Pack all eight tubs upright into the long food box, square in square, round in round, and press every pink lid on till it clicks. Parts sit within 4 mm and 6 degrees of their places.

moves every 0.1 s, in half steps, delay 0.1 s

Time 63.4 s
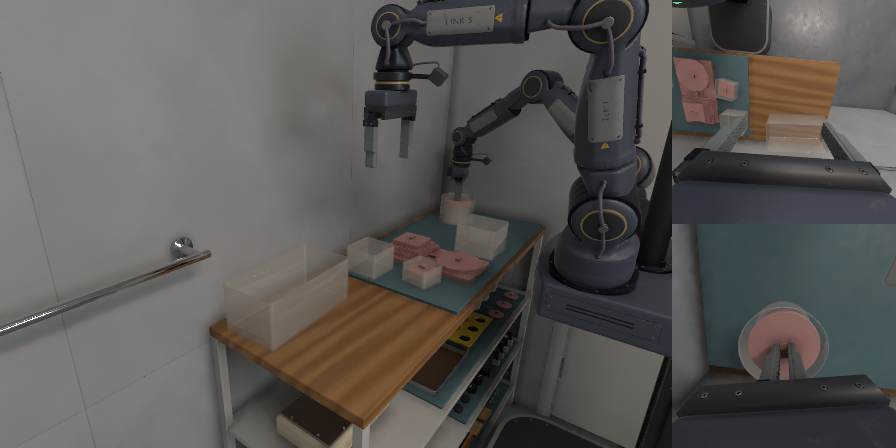C520 R614610624500600499460500409011e651507570 L526539448500600500437500422110e597478414

hold
hold
R501498499500500500512
R501490499e495498494
R501482499
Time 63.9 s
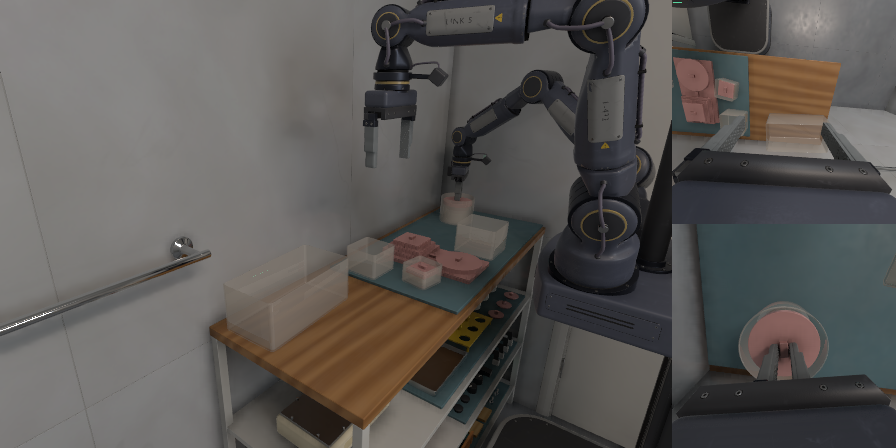C520 R614609624500600499460499409016e651507570 L526539448500600500437500422110e597478414

R501484499
hold
R501498499
hold
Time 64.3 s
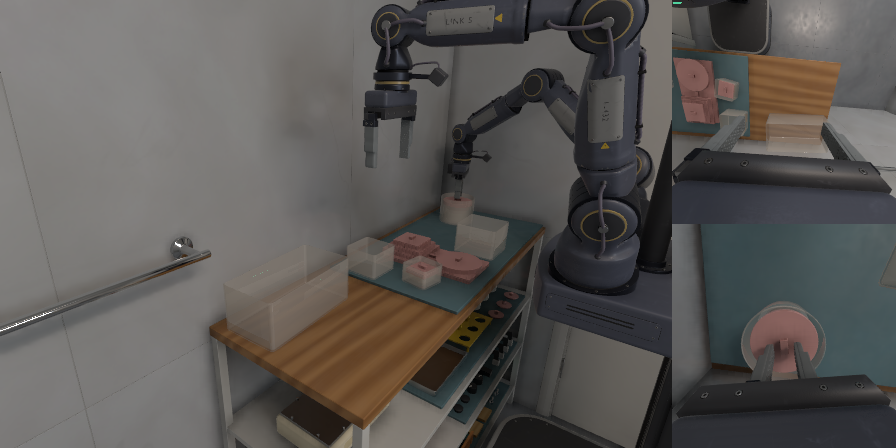C520 R614607624500600499460499409028e651506569 L526539448500600500437500422110e597478414

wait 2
R497476481501494501500
R492454459501486501500
R484452426500474500500
R478470404500466500500
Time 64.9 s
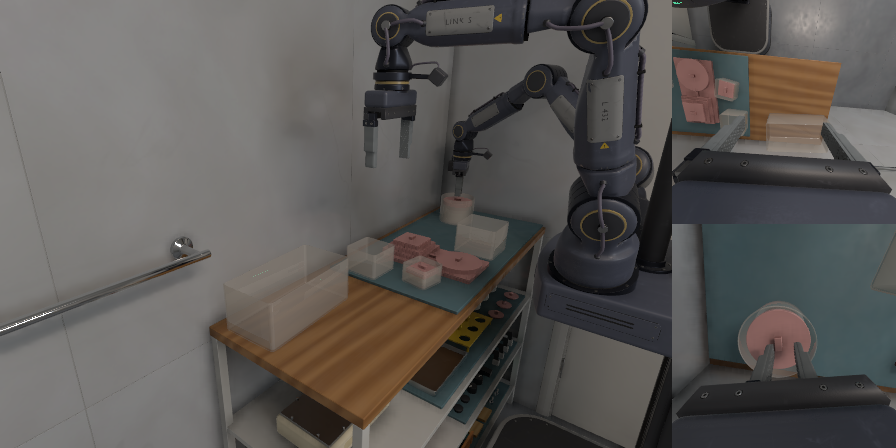C520 R613603620499600500464500407028e653502566 L526539448500600500437500422110e597478414

R474486394500462500500
R474494391500462500500
R476500393500462500500
R476502393500462500500
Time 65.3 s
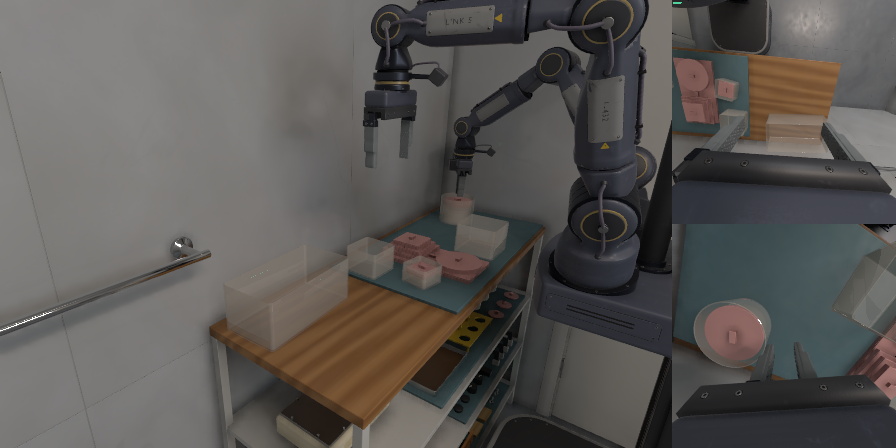C520 R608599599500600500489500401028e655493556 L526539448500600500437500422110e597478414

R474504391499462499500
R476504393499462499500
R474506391500460500500
R474504391500460500500
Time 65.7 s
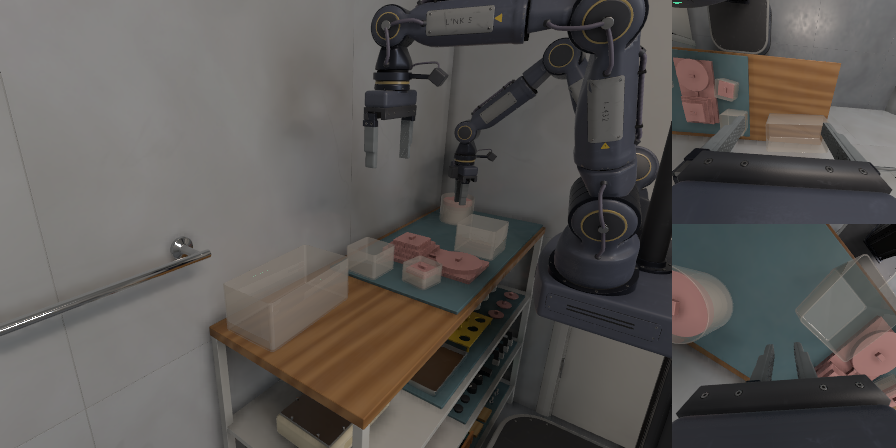C520 R602600576500600500517500401028e654489549 L526539448500600500437500422110e597478414

R474504391500462500500
R474506388499460501500e476494462
R477508394499462501500
R474510391500462500500
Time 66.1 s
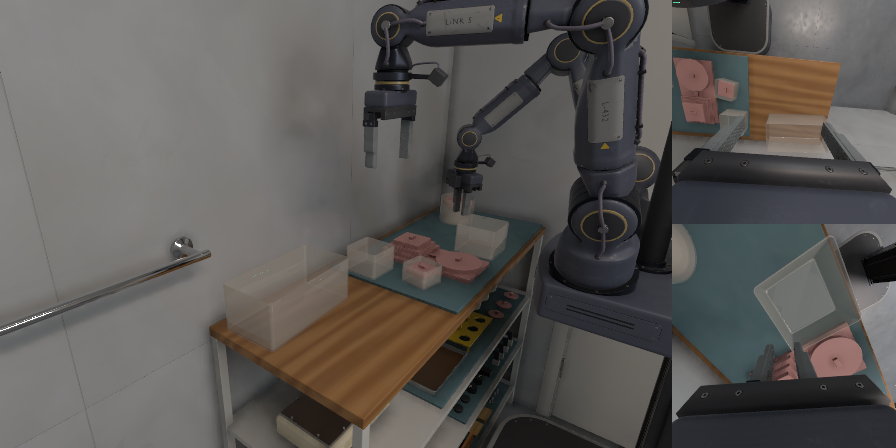C520 R597601554500600500544500410028e651486542 L526539447500600500437500422110e597478414

R474516394500462500500
R475524395500462500500
R479540406500466500500
R483550421500472500500
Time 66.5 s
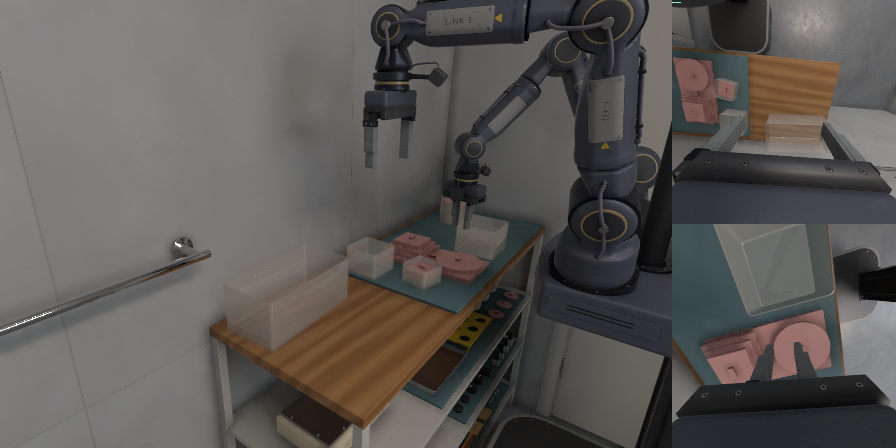C520 R591605531500600501568500426028e643488533 L526539447500600500437500422110e597478414

R490552447499482501500
R496542474499490501500
R502524493
hold
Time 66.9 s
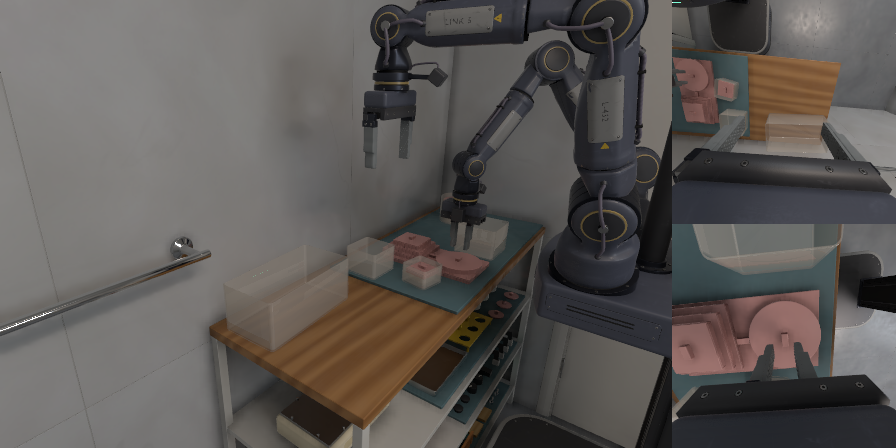C520 R588615519500600501578500437028e634493528 L526539447500600500437500422110e597478414

hold
hold
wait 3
R503500503
hold
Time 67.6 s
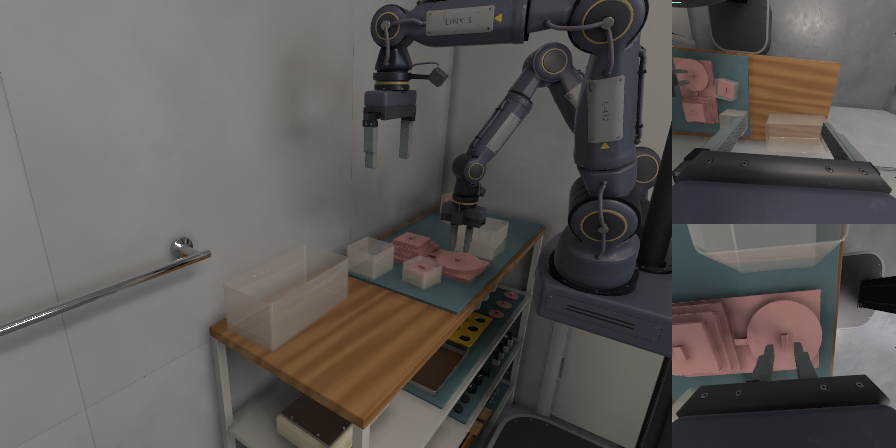C520 R588616519500600500578500437028e633494528 L526539447500600500437500422110e597478414

hold
R503498500
hold
R503506500
R504520499
R503530500
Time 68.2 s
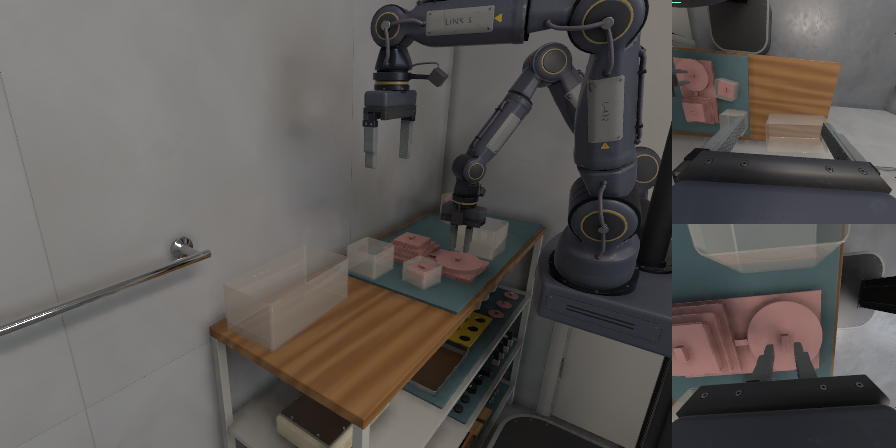C520 R588616520500600500578500437028e633494528 L526539447500600500437500422110e597478414

R503532500
R503524500
R503514500
R503506500
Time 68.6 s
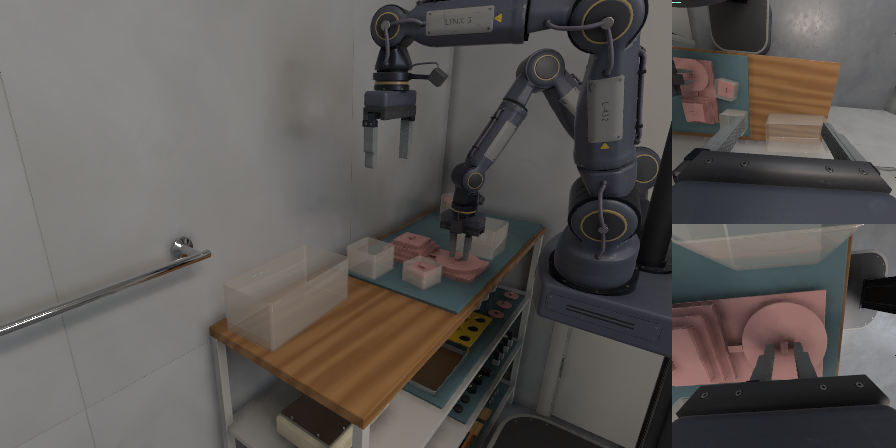C520 R588623519500600500578500437028e629497528 L526539447500600500437500422110e597478414

hold
hold
R503498500500500500472
hold
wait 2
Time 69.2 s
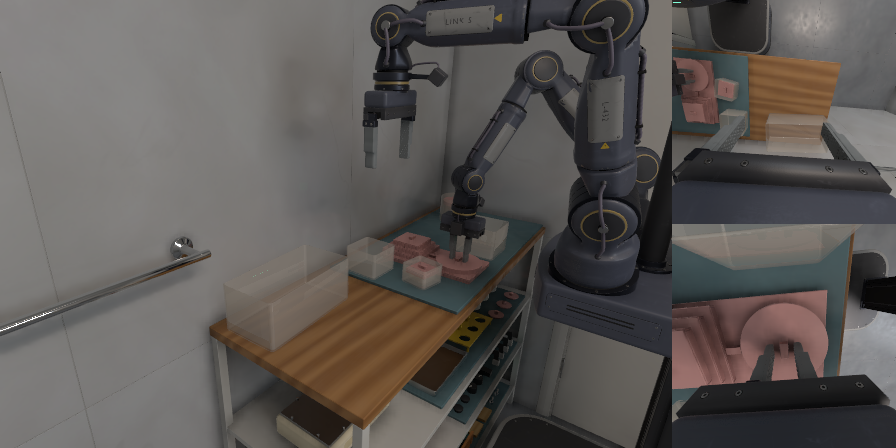C520 R588623519500600500578500437028e628498528 L526539447500600500437500422110e597478414

hold
hold
hold
hold
R503468500
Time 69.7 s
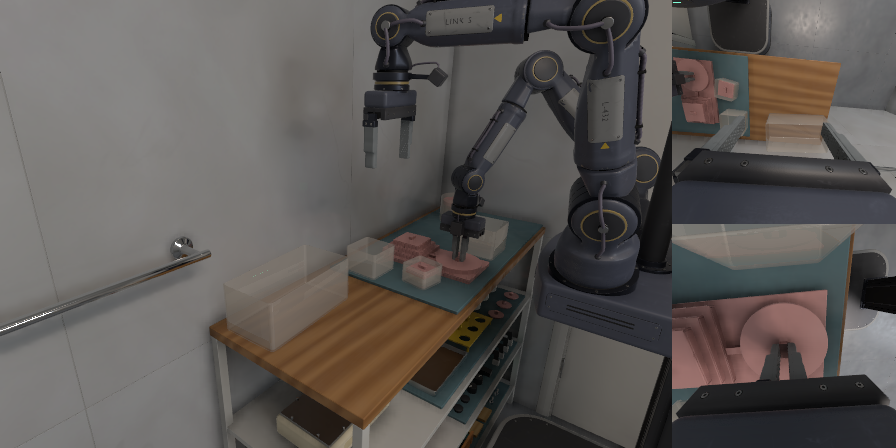C520 R588623519500600500578500437011e628498528 L526539447500600500437500422110e597478414

R503434500
R501406501
R504396507500502500500
R510410532500510500500
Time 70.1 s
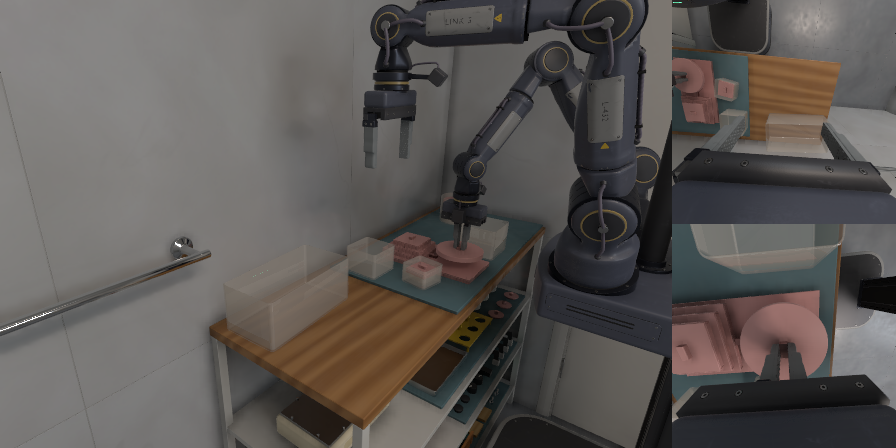C520 R588612519500600500578500437011e636491529 L526539447500600500437500422110e597478414

R518430559500520500500
R527462586499530499500
R532482604499534499500
R533494611500536500500e528498531
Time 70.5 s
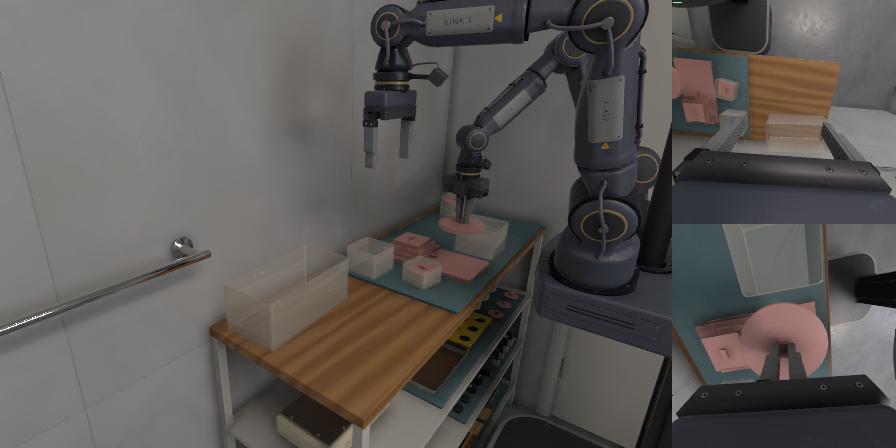C520 R591597530500600500569500428011e648485534 L526539447500600500437500422110e597478414

R533494611500538500500
R530492608500536500500
R531494609501536499500
R531494609503536500500
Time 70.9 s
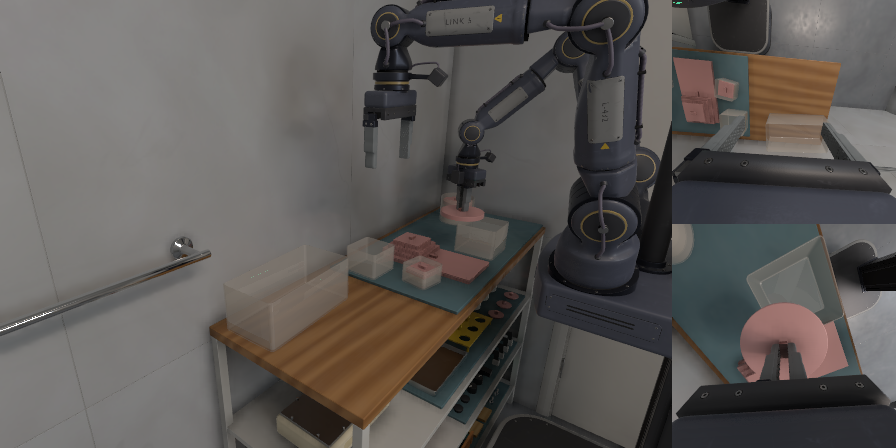C520 R597596553500600499548499412011e654485541 L526539447500600500437500422110e597478414

R532496606501536501500
R532496604500534500500
R528500593500530500500
R523504573500524500500
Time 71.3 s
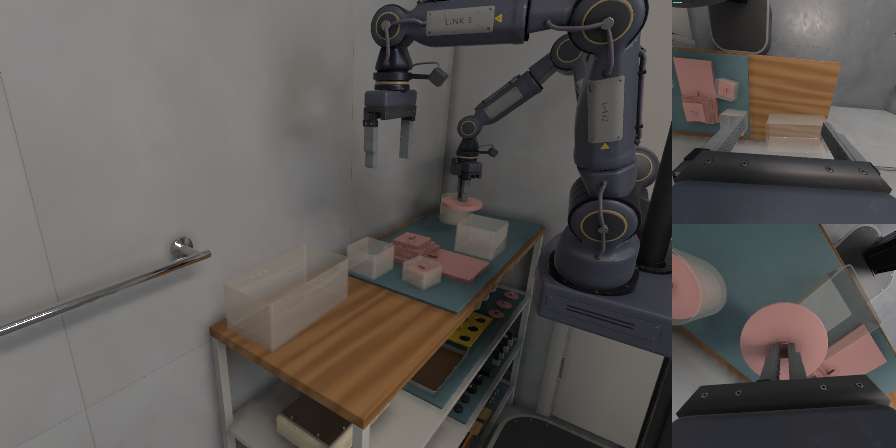C520 R603595575500600500524500403011e657487548 L526539448500600500437500422110e597478414

R515506549501518501500
R509502525
hold
R501498499
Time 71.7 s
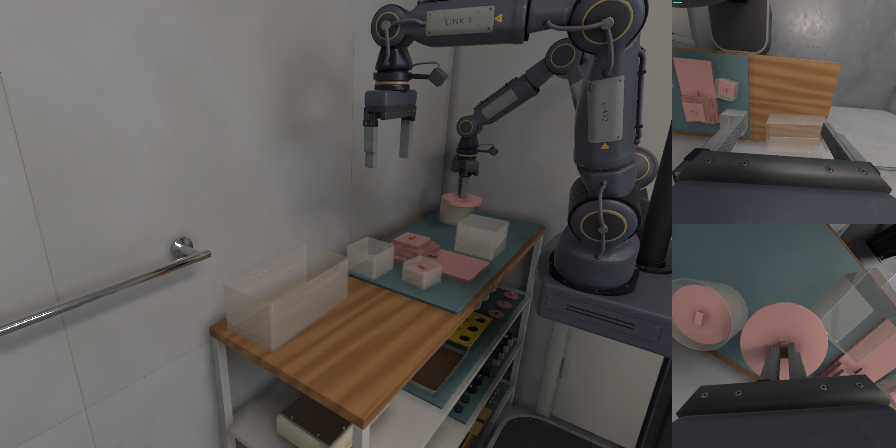C520 R607597587500600500510500401011e657489552 L526539448500600500437500422110e597478414

hold
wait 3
R500500497
hold
hold
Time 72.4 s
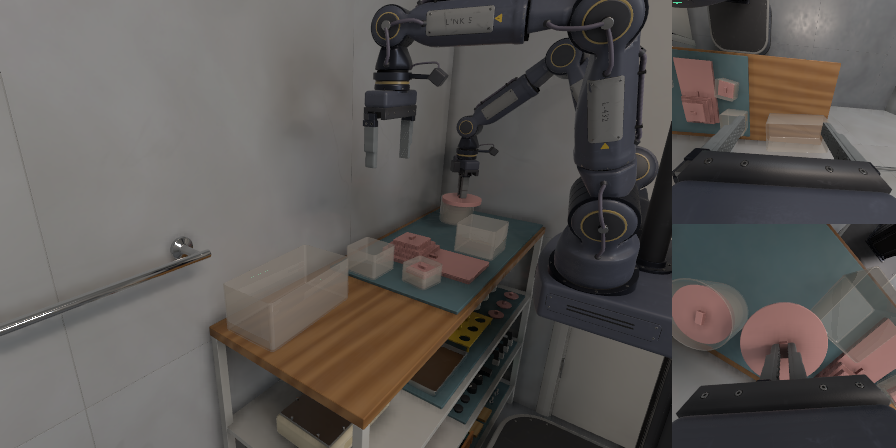C520 R606597587500600500511500401011e657489552 L526539448500600500437500422110e597478414

hold
R510494526503500500500
R517490557504500502500
R525496588506500503500
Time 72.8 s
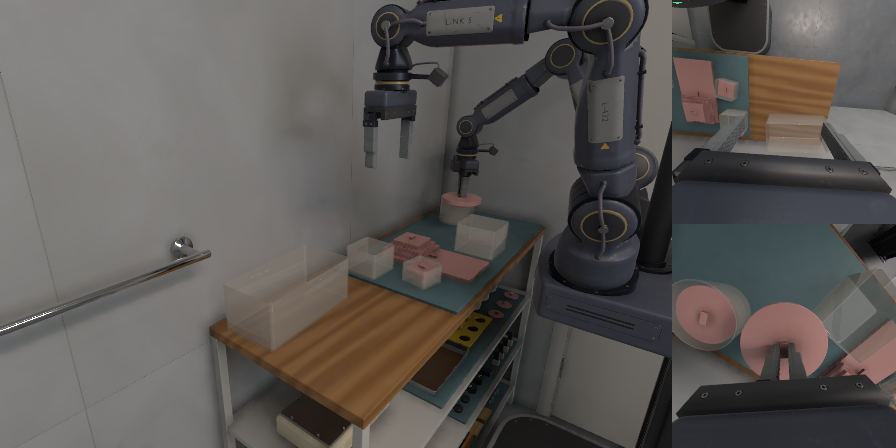C520 R607596590500600501511501401011e657489552 L526539447500600500437500422110e597478414

R529504603507500505500
R530510611508500506500
R529512606508500506500
R524514586507500505500
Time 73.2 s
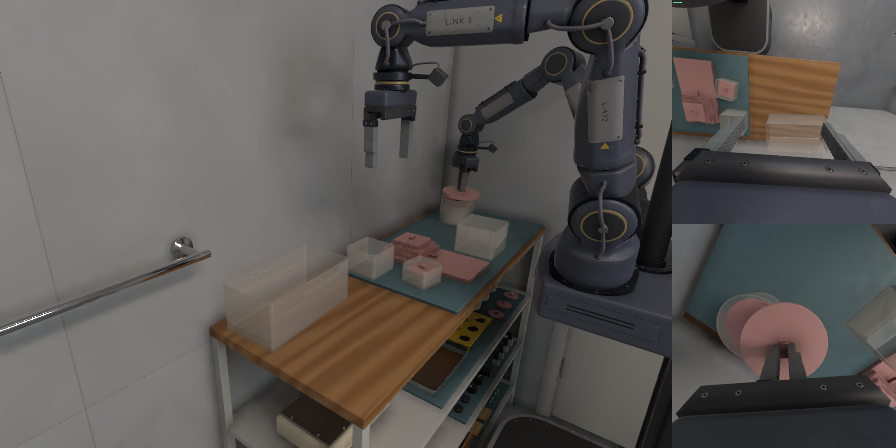C520 R613597612496600506511506401011e659493560 L526539448500600500437500422110e597478414

R517518560506500503500
R510518529504500502500
R504518510
R500512503
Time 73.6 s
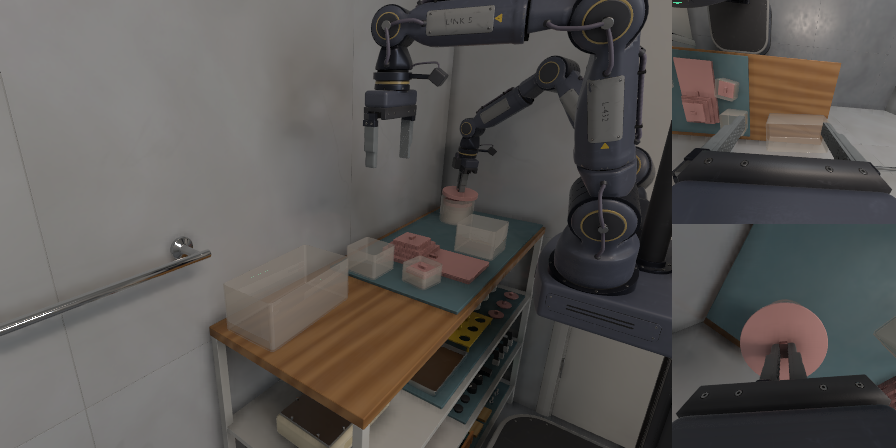C520 R616601623494599509511509401011e660499566 L526539448500600500437500422110e597478414

R497506503
R496500504
R497498506
R498502504494500497500
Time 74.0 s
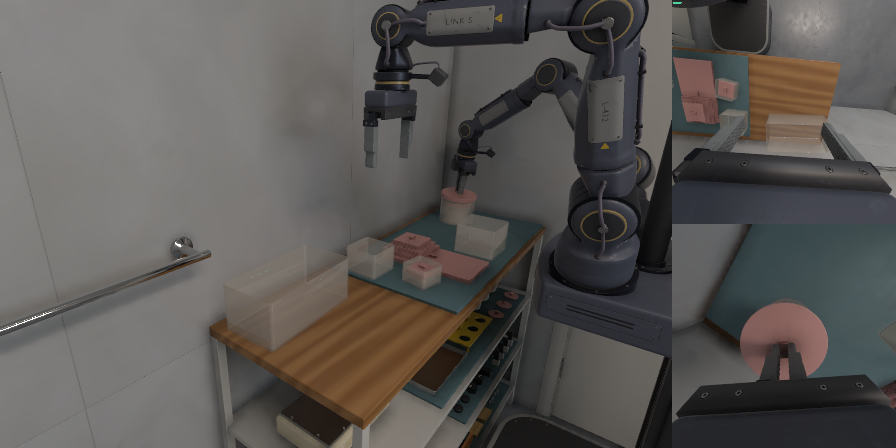C520 R615603624495599509511509401011e659500567 L526539448500600500437500422110e597478414

R500506503489500494500
R501508501489500494500
R501508499492502494500
R501510499494500497500
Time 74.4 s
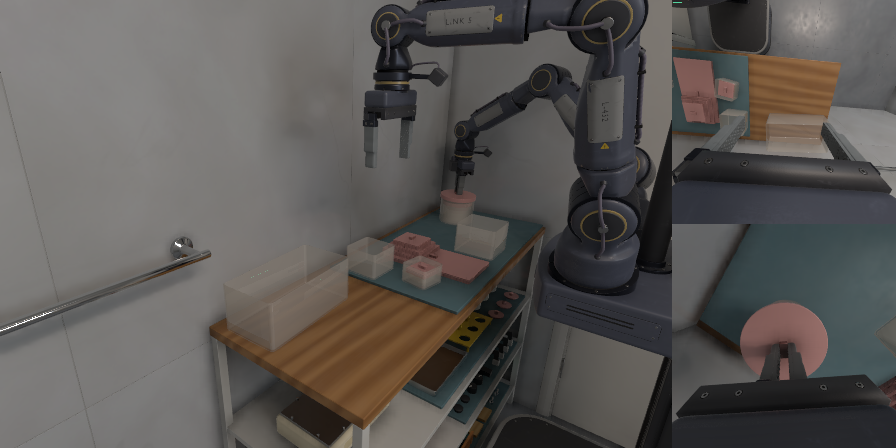C520 R615604624498600502511502401011e657504570 L526539448500600500437500422110e597478414

R501514499497500497500
R501516499
R501520499
hold
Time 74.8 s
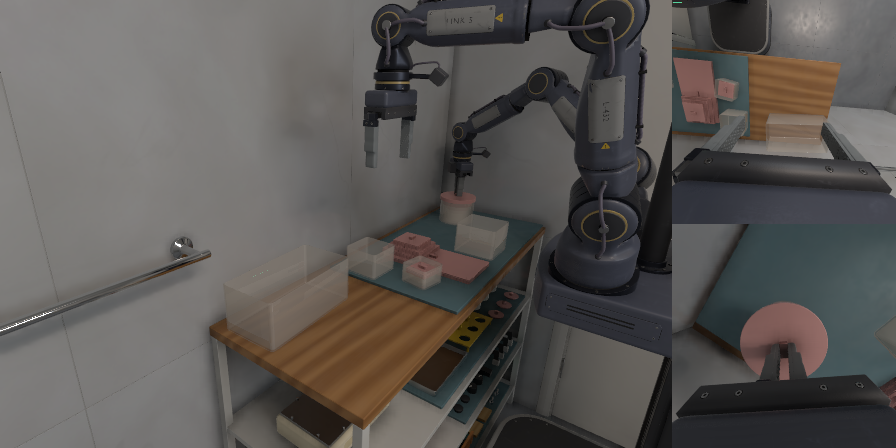C520 R615606624500600500511500401011e655506571 L526539447500600500437500422110e597478414

hold
hold
hold
R495492494
R485464487
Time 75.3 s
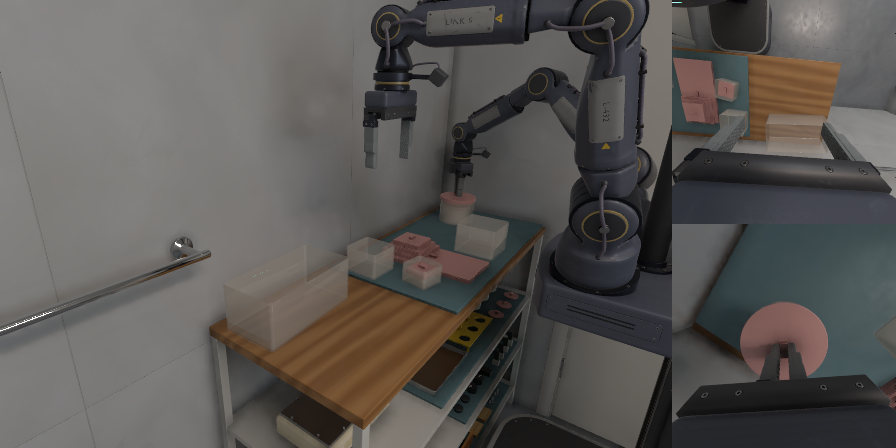C520 R614606624500600500511500401011e655507571 L526539447500600500437500422110e597478414

R466434471e492470470
R453418457e486464461
R439420447
R433432444
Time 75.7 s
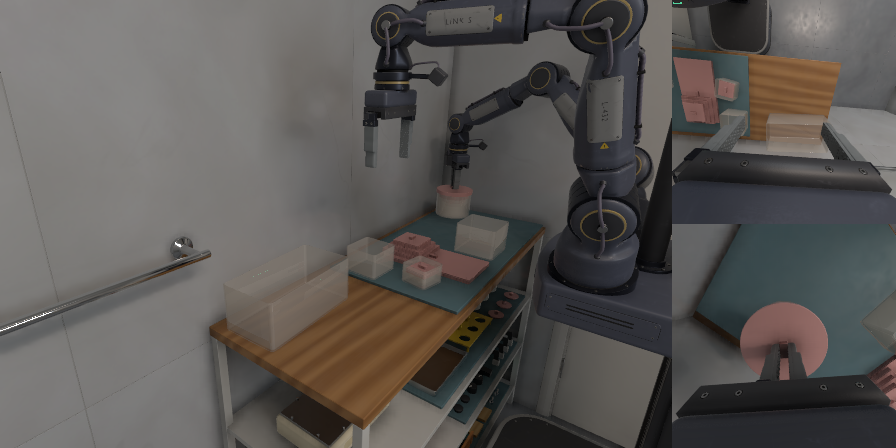C520 R608596619500600500510500401011e654501566 L526539448500600500437500422110e597478414

R428442441
R427448440
R424450440
R428452441
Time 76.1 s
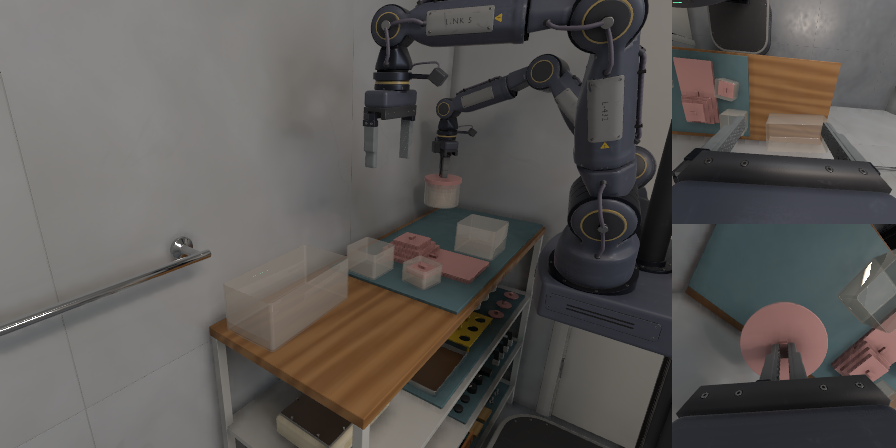C520 R593583607501600500511500401011e649498559 L526539448500600500437500422110e597478414

R429456443
R437462449
R451474458
R466484471
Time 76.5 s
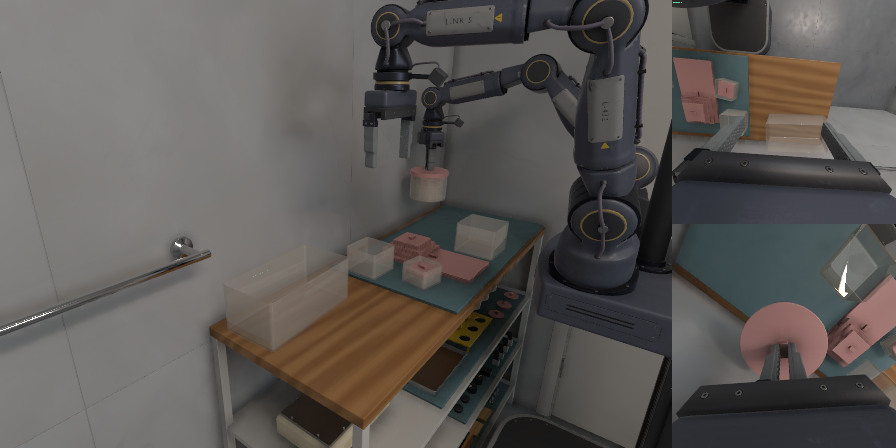C520 R578575596501600500511500401011e642499553 L526539448500600500437500422110e597478414

R485494487
R496496496
hold
hold
hold
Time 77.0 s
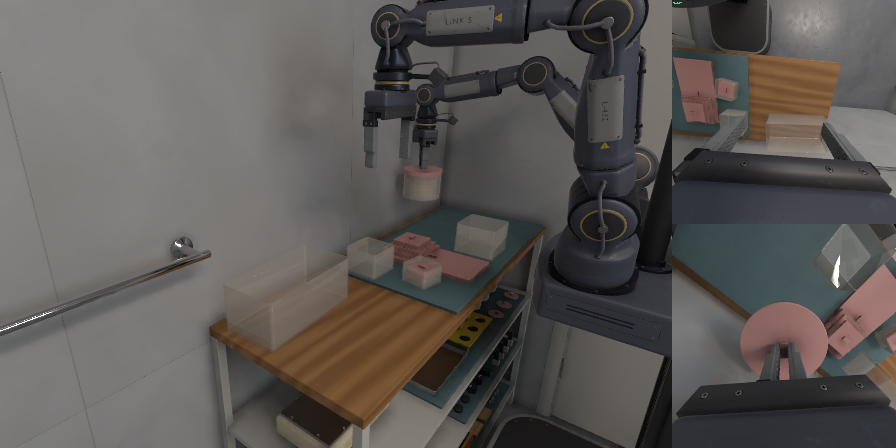C520 R573573592500600500510500401011e639500551 L526539448500600500437500422110e597478414

hold
hold
R506496500
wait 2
R503498500
hold
B500502500
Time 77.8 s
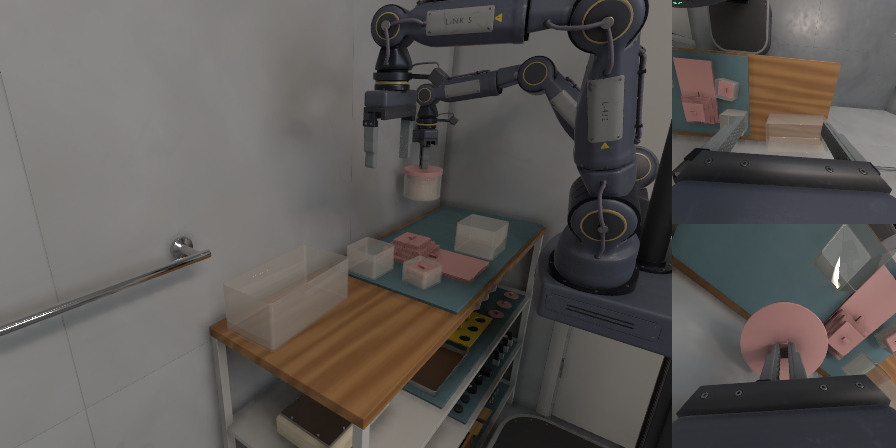C520 R573573592500600500511500401011e639500551 L526539448500600500437500422110e597478414

B500508500
B500516500
B500525500
B500533500
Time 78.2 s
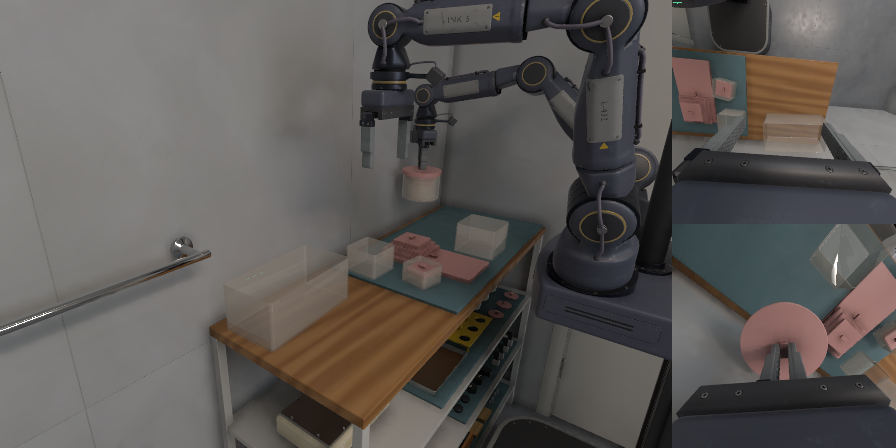C520 R571573589500600500511500401011e637500549 L523539445500600500437500422110e595478412

B500540500
B500548500
B500555500
B500561500
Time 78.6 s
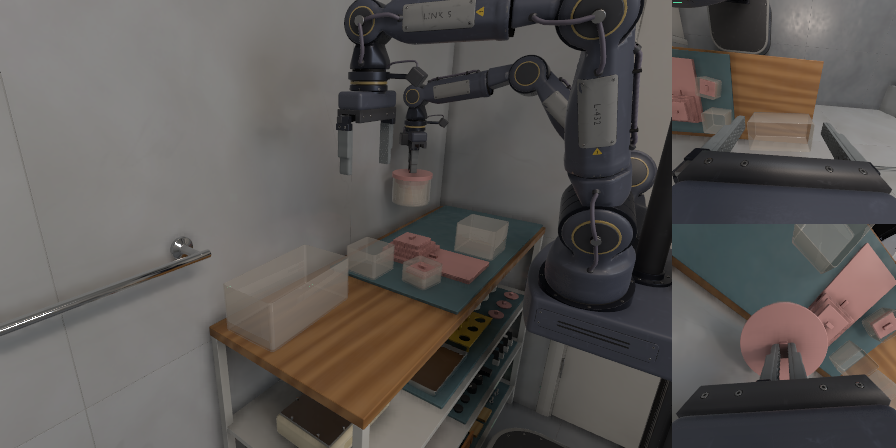C520 R560573575500600500511500401011e627500537 L512539431500600500437500422110e585478399

B500564500
B501568500
B501571500
B500574500
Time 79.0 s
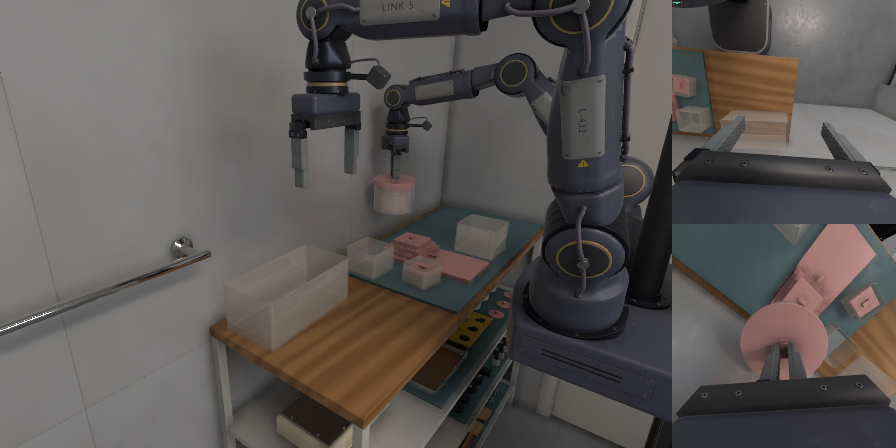C520 R543573554500600500511500401011e610500516 L495539409500600500437500422110e569478379

B500575500
B500574500
B500572500
B500569500
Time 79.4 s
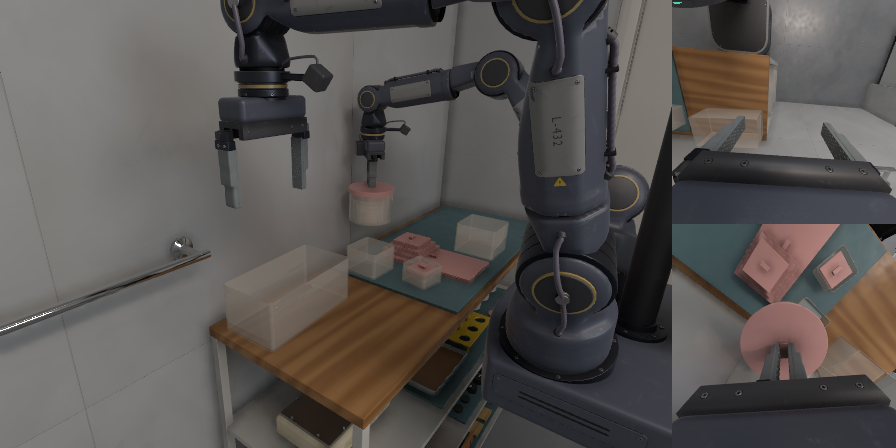C520 R523573529500600500511500401011e591500492 L475539384500600500437500422110e549478354

B500565500
B500561500
B500556500
B500550500
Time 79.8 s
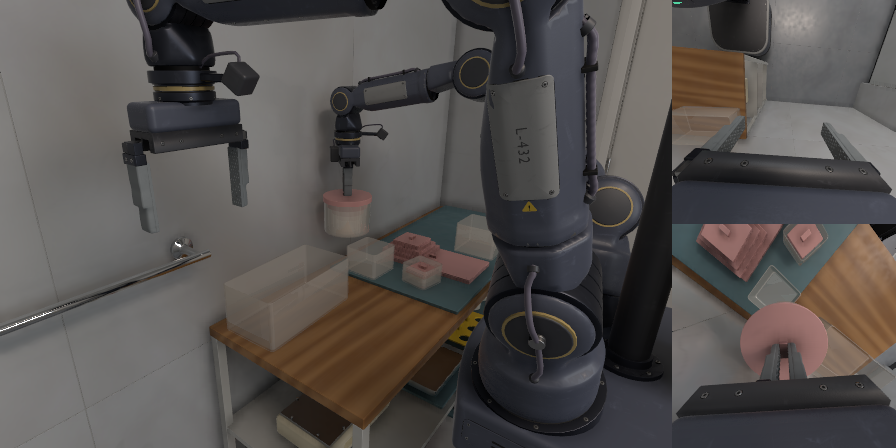C520 R506573508500600500510500401011e574500470 L458539364500600500437500422110e532478333

B500544500
B500535500
B501528500
B501519500
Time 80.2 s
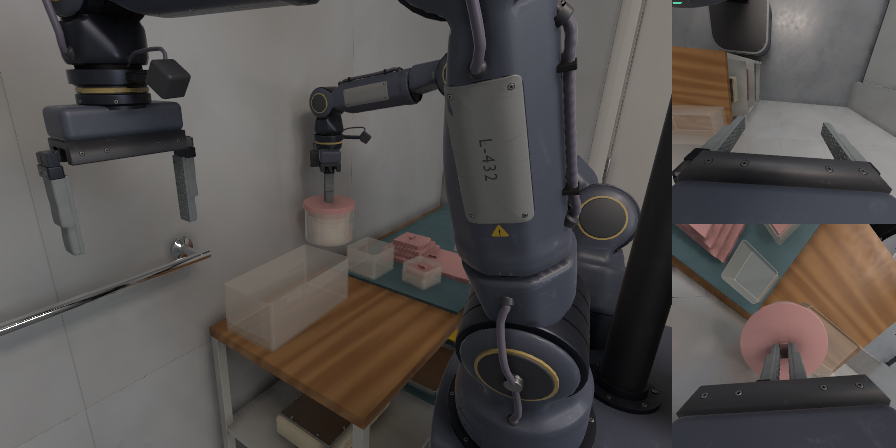C520 R495573495501600500510500401011e562500455 L448539350500600500437500422110e520478318

B500510500
hold
hold
hold
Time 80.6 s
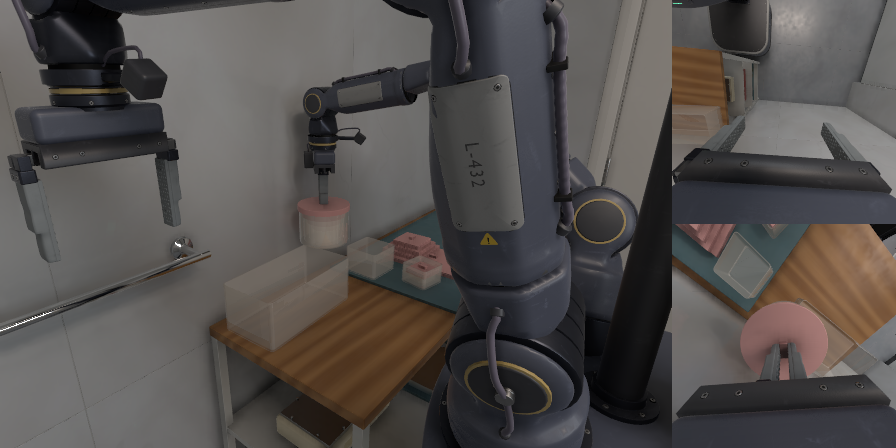C520 R493573492500600500510500401011e559500451 L446539348500600500437500422110e517478314

hold
R500496497
hold
hold
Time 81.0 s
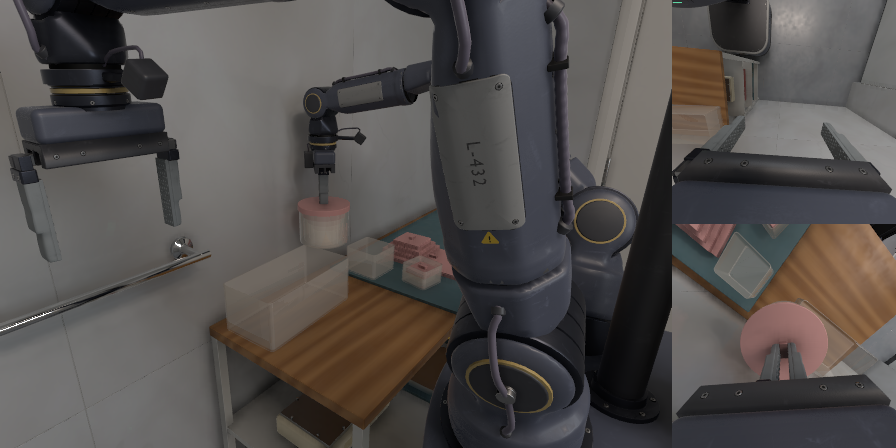C520 R493573492500600500510500401011e559500451 L446539348500600500437500422110e517478314

hold
R494492484
R483490467
R470498443
R465510435
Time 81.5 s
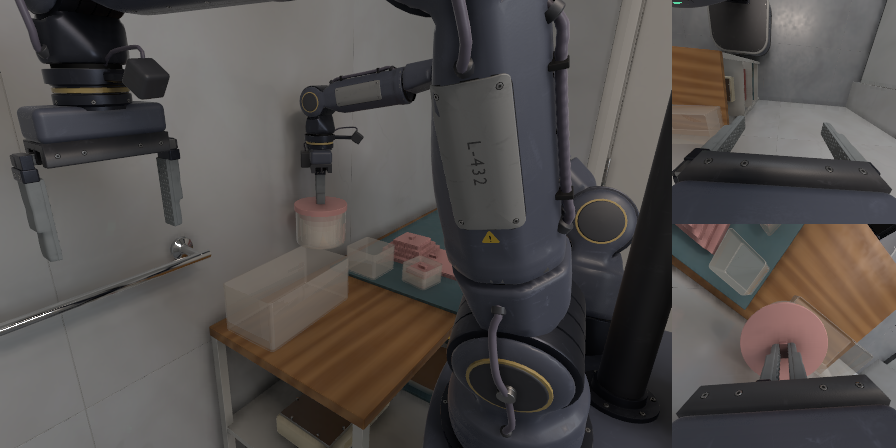C520 R490572488500600500510500401011e558499450 L446539348500600500437500422110e517478314

R469524442
R481536461
R492542483
R499544493
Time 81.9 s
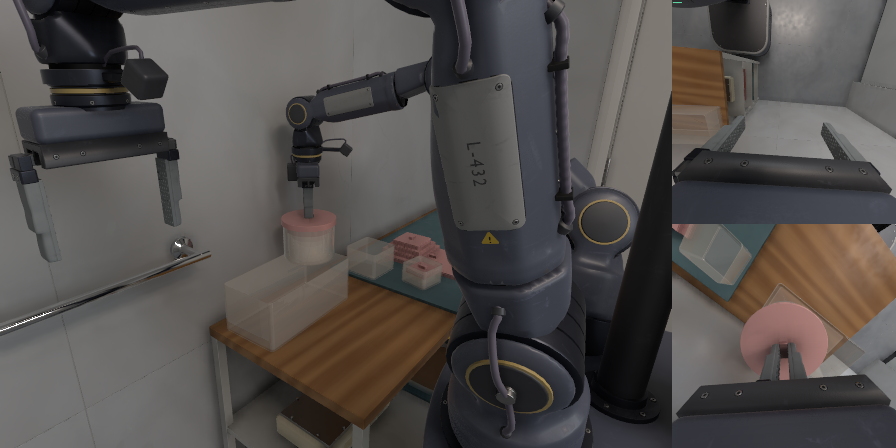C520 R484579477500600500510500401011e554500446 L446539347500600500437500422110e517478314

R503550500
R503556500
R503562500
R503564500
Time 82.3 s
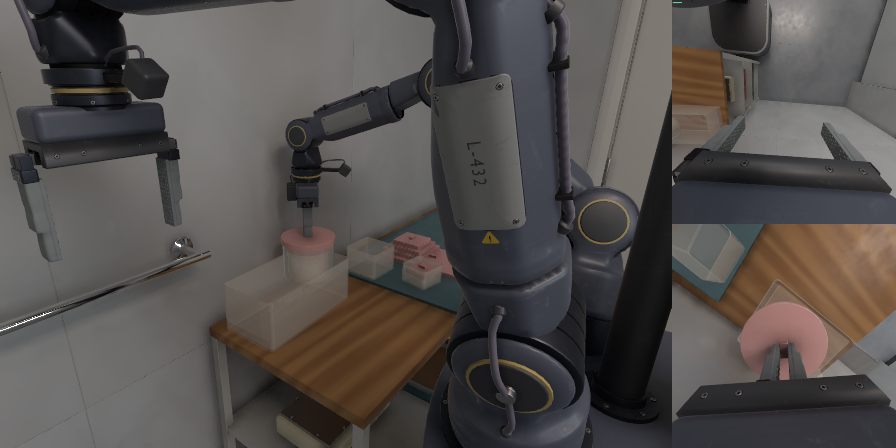C520 R484590477500600500510500401011e552503447 L446539348500600500437500422110e517478314

R504564499
R504556499
R503544500
R503530500
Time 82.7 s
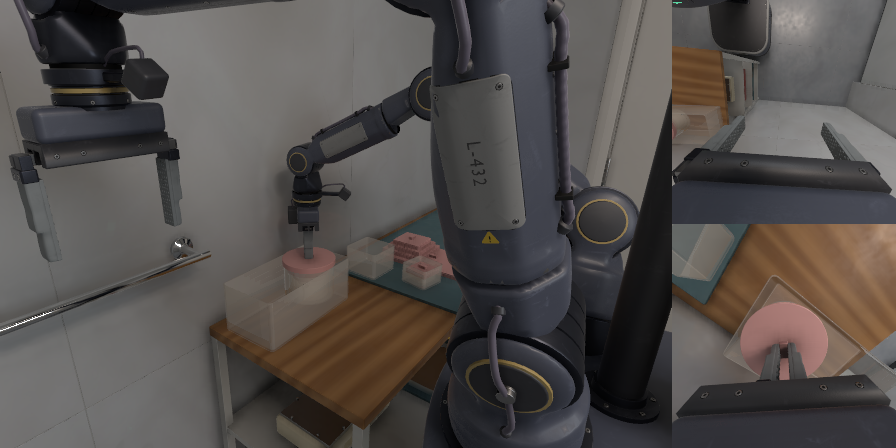C520 R484604477500600500511500401011e548508448 L446539348500600500437500422110e517478314

R503516500
R503506500500500500510
R503500500500500500505
hold
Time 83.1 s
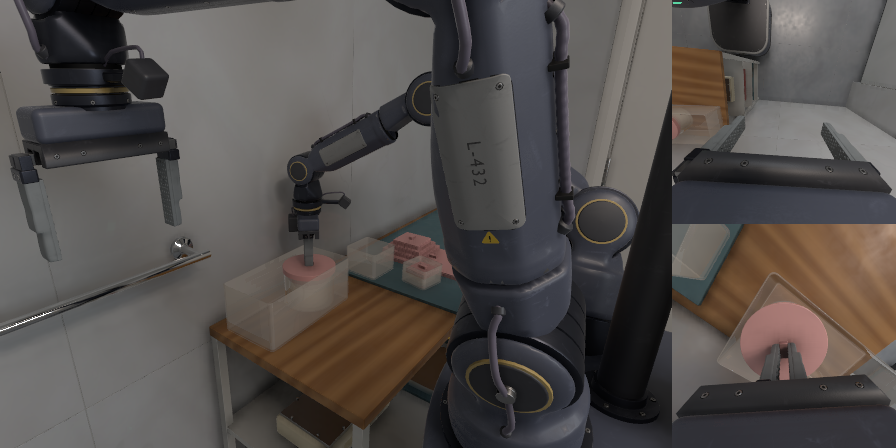C520 R484607477500600500510500401011e547510449 L446539347500600500437500422110e517478314

hold
hold
R501498499
R501496499500500500512
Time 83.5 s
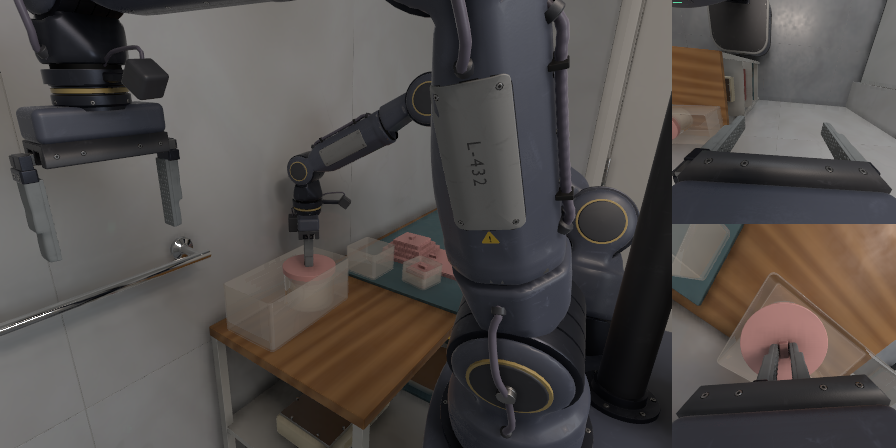C520 R484607477501600500510500401016e547510449 L446539348500600500437500422110e517478314

R503488500
R503482500
R503484500
hold
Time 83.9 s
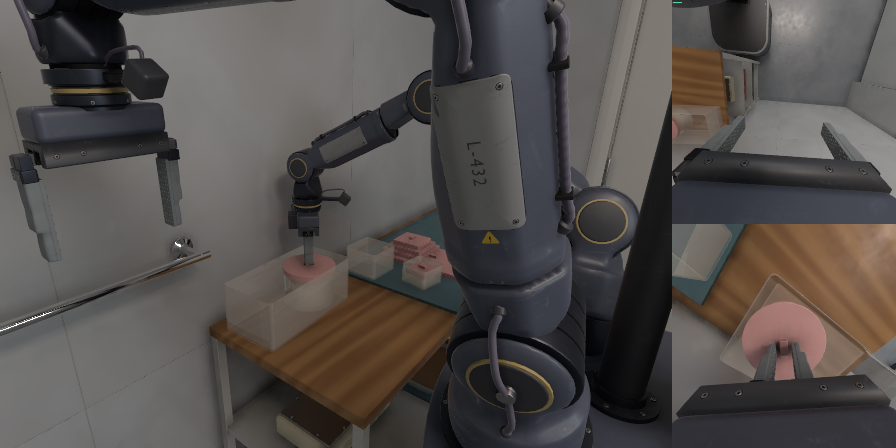C520 R484605477501600500510500401028e548510449 L446539348500600500437500422110e517478314

hold
hold
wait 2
R516478512499512501500
R533458527499526501500
